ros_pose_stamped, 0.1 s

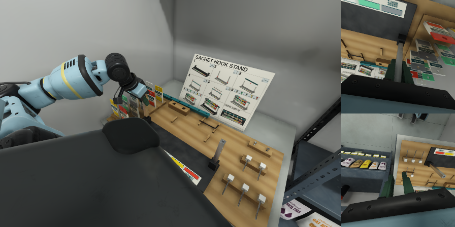R 414 -75 1144, 15 9 -98, -52 85 0, 22. L 349 528 1020, 41 8 -91, -19 98 0, 16. Base. Head 51 41. Camera 130 66 1389, 47 58 -66, 78 -63 0
right_pose: {position: {x: 0.4138, y: -0.0752, z: 1.1436}, orientation: {x: -0.270, y: 0.959, z: 0.022, w: 0.085}}
right_gripper: {position: 0.0223}
left_pose: {position: {x: 0.3490, y: 0.5279, z: 1.0203}, orientation: {x: -0.095, y: 0.972, z: 0.020, w: 0.213}}
left_gripper: {position: 0.0155}
base: {forward: 0.0000, left: 0.0000, turn_left: 0.000}
head: {pan: 0.895, tilt: 0.724}

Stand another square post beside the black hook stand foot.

right_pose: {position: {x: 0.4134, y: -0.0753, z: 1.1436}, orientation: {x: -0.270, y: 0.959, z: 0.022, w: 0.085}}
left_pose: {position: {x: 0.3490, y: 0.5278, z: 1.0154}, orientation: {x: -0.095, y: 0.972, z: 0.020, w: 0.213}}
left_gripper: {position: 0.0005}
base: {forward: -0.0002, left: 0.0000, turn_left: 0.000}
head: {pan: 0.894, tilt: 0.724}
